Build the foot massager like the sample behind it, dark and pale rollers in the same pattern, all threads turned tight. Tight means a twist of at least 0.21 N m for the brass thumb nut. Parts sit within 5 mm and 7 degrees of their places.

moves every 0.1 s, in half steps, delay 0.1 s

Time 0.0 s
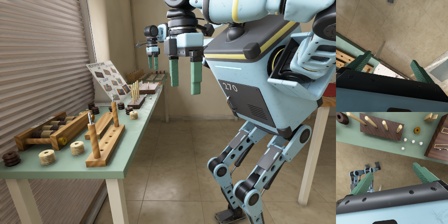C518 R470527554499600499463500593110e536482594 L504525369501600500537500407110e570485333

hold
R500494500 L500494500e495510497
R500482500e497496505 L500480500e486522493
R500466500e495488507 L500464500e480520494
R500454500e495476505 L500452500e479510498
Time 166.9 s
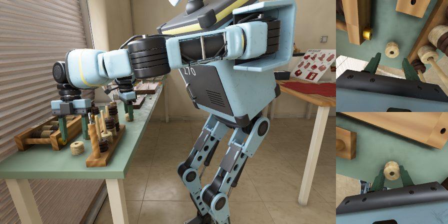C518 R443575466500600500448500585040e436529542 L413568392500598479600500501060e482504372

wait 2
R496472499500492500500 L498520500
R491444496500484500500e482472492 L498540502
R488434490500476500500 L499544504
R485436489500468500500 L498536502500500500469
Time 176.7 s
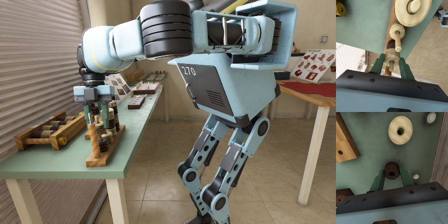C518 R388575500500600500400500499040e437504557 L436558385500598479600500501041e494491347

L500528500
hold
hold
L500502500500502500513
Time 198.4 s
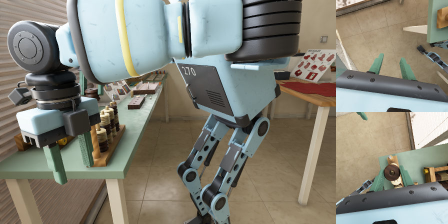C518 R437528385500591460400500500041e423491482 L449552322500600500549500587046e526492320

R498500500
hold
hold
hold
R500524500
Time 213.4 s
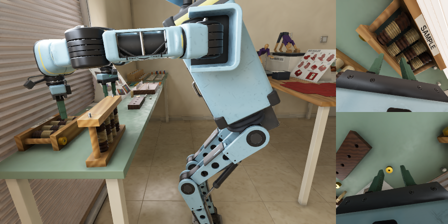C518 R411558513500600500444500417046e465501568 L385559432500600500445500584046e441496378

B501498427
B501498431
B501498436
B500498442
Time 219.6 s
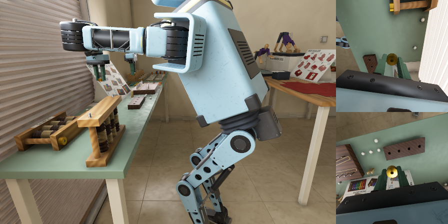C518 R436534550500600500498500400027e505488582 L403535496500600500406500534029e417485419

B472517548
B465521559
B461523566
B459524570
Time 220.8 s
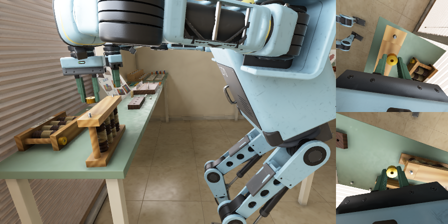C518 R438533449500600501546501411027e483488511 L435535385500600501401500486029e483485325

hold
hold
hold
hold
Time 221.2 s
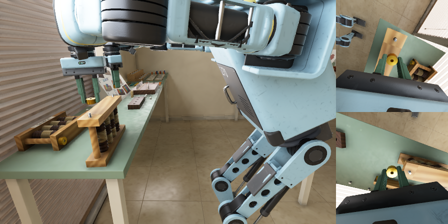C518 R437534450500600500546500411027e483488511 L434535386500600500401500486029e483485326

hold
hold
R506494472500496500500 L503500487500502500500
R513490444500492500500 L508502472500504500500
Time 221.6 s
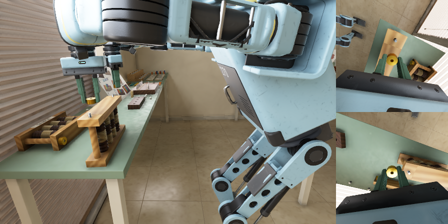C518 R438533447500600500547500412027e483488509 L435535385500600500401500486029e483485325

R513496438500490500500 L509502467500504500500
R510508451500492500500 L509504476500504500500
R505510474498496500500 L504502489
R503504493498498500500
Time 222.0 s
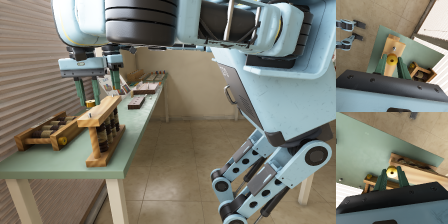C518 R440534437500600500552500415027e481488502 L437535379500600500401500489029e486486320

hold
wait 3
R500500500
hold
hold
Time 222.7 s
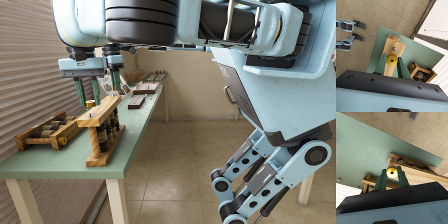C518 R441534437500600500552500415027e481489502 L437535380500600500401500489029e486486320

R489504496500486500500 L499506486500488500500
R480508492502472500500 L499512474500478500500
R479510490502470500500 L499514476500482500500
R484510493500476500500 L499512486500490500500
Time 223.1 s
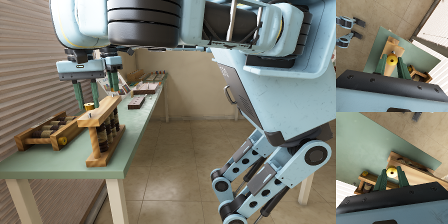C518 R437535435500600501565500424027e480489499 L436537376500600500402500478029e487487318

R491512498 L499512494
R498514500 L500514500500498500500
R500516500 L500514500
R500516500e500500502 L500514500
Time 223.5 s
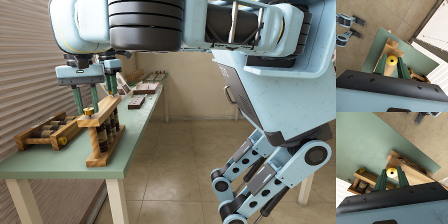C518 R436538435500600500569500428027e480491498 L436540375500600500403500476029e487488317

R500510500500498500500
hold
hold
R500504500500546500500 L500504500500546500500
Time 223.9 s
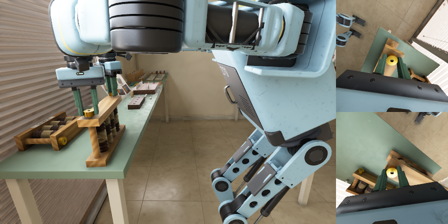C518 R436539435500600500570500428027e480490498 L436541375500600500403500476029e487488317

R500504500500594502500 L500504500498592500500
R500504500500610502500e498500498 L500504500498608500500
R500504500500612502500 L500504500500610500500
R500504500502612502500 L500504500500612500500e500498500
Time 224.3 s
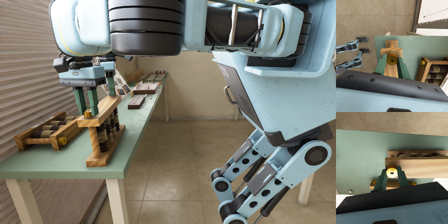C518 R436539435500600500502500400027e480491498 L436541375500600500412500547029e487489317

R500504500502612500500 L500504500498612500500
R500504500500612500500e500500500 L502504500500610500500
R500502500500612502500 L502504500500610500500
R500502500502614502500e499496496 L502504500498612500500
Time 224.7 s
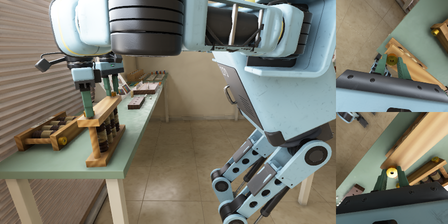C518 R436539435500600500428500431027e480491498 L436541375500600500474500597029e487489317

R500502500500614500500 L500504500500612500500
R500502500500612502500 L500502498500610498500
R500502500502610502500e499496496 L500502498498610500500
R500502500500610502500 L500502498498610500500
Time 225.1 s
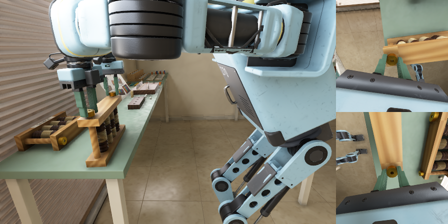C518 R436539434500600500400500508027e480490498 L436541375500600500553500584029e487490317

R500502500500610502500 L500502498498610500500e500498500
R498502500500610502500e500496500 L500502498498610500500
R498502500502610502500 L500502498498610500500
R498502500502612502500 L500502498498608500500
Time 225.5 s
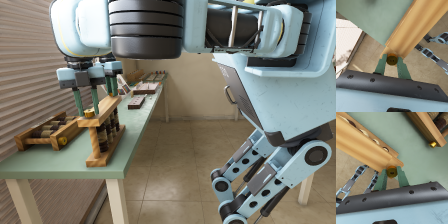C518 R436539435500600500438500578027e480490498 L436541375500600500598500518029e487490317

R498502500502612502500e502496502 L500502498500608500500
R498502500502610502500 L500502498500610500500
R500502500502610502500 L500502498498610500500
R500500500502610502500e500496500 L500502498498610500500
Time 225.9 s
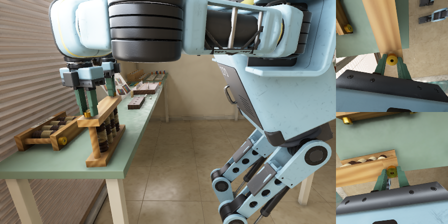C518 R436539435500600500516500599027e480490498 L436541375500600500580500441029e487491317

R500500500502612502500 L500502498500610500500e502496498
R500500500502612502500 L500500498500608500500
R500500500502610502500 L500500498500610500500
R500500500502610502500e502496502 L500500498500610500500
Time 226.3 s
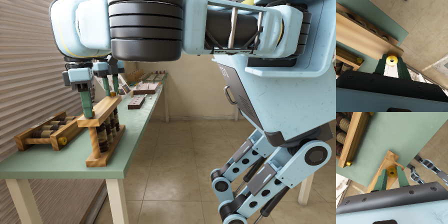C518 R436539435500600500578500563027e480489498 L436541375500600500522500402029e487491317

R500500500502610502500 L500500498498610500500
R500500500502610502500 L500500500498608500500
R500500500503604503500e503494503 L500500500500600500500
R500500500500566502500 L500500500500564500500
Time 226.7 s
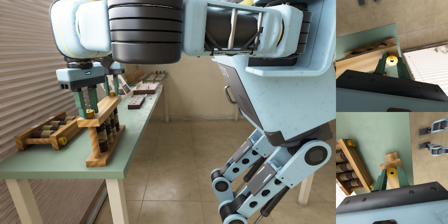C518 R436539435500600500597500477027e480489498 L436541375500600500437500423029e487491317

R500500500500522502500
L500500500500504500500
R498500500500500502500
hold
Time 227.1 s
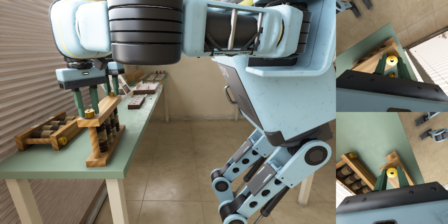C518 R436539435500600500594500467027e480488498 L436541375500600500429500429029e487491317

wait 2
R498500500500456500512 L500500500500456500510
R498500500500414500500 L500500498500412500500
R498500500500398500500e500500502 L500500498500398500500e500494500
R500500500500396500500 L500500500500396500500
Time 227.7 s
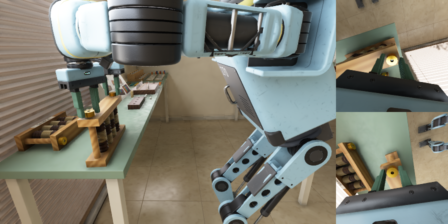C518 R436539435500600500600500507039e480489498 L436541375500600500464500407039e487491317

R500500500500394498500 L500500500500396500500
R500500498500396498500e502500502 L500500500500396500500
R500502498500396498500 L500500500500396500500
R500500498500396498500 L500500500500396500500
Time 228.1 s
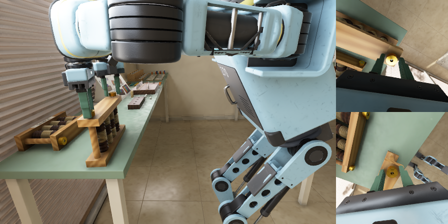C518 R436539435500600500572500569039e480489498 L436541375500600500531500405039e487491317

R502502500500396498500 L500500500500396500500
R500500500500396500500e500496502 L500500500500394502500e502494498
R500500500500394500500 L500500500500394502500
R500498498500394498500 L502500500502396500500
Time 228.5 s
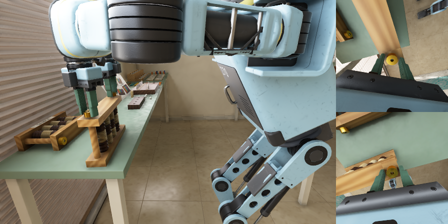C518 R436540435500600500502500600039e480490498 L436541375500600499589500455039e487491317

R502500500500396498500 L502500500502396500500
R500500500500396498500e500498500 L500500500500396500500
R500500500500396498500 L500500500500396500500e498492502
R500500498500396500500 L500500500500396500500
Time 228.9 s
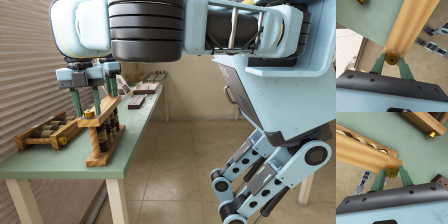C518 R436540435500600500431500572039e480490498 L436541375500600500595500531039e487491317

R502500500500396500500 L500500500500396500500
R502500500500396498500 L500500500500396500500
R500500500500396498500e500496500 L500500500500394500500
R500500500500396498500 L500500500500394500500
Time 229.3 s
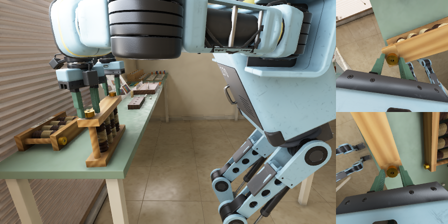C518 R436539434500600500400500502039e480491498 L436541375500600500546500589039e487490317

R500500502500394500500 L500500500500396500500e503494497
R500500502500394500500 L500500502500396502500
R500500502500396498500 L500500502500396502500
R500502500500396498500 L500502500502396500500
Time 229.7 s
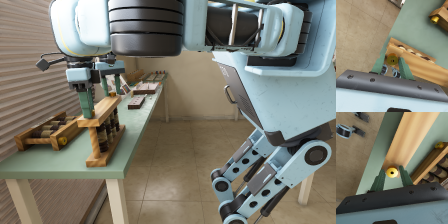C518 R436539435500600500435500424039e480491498 L436541375500600500460500592039e487489317

R500500500500396498500e500498502 L498500500502396500500e500494500
R500500500500396498500 L500500500500396500500
R500500502500396500500 L500500500500396500500
R500500500500402500500 L500498500500402500500
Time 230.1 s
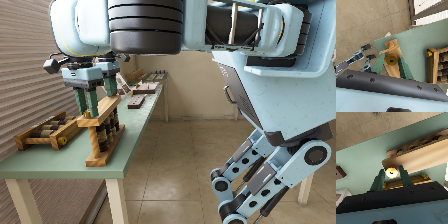C518 R436539435500600500508500400039e480491498 L436541375500600500407500537039e487489317

R500500500500440498500 L500500500500438500500
R500500500500478498500
hold
R500500500500500500477 L500500500500500500477
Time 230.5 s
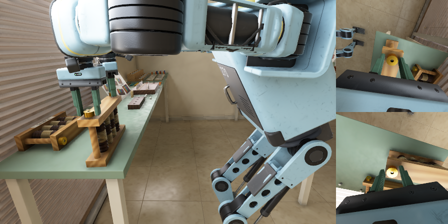C518 R436539435500600500544500410039e480492498 L436541375500600500400500500039e487489317

hold
hold
hold
hold
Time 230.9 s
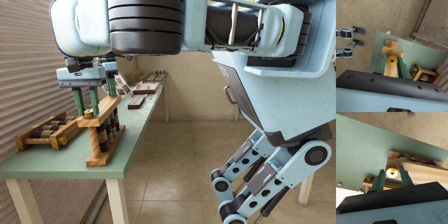C518 R436540435500600500544500410034e480492498 L436541375500600500400500500029e487489317

hold
R500500500500508500500e500492500 L500500500500508500500
R500500500500546502500e500492502 L500500500500546498500
R500500500500588502500 L500500500500588498500
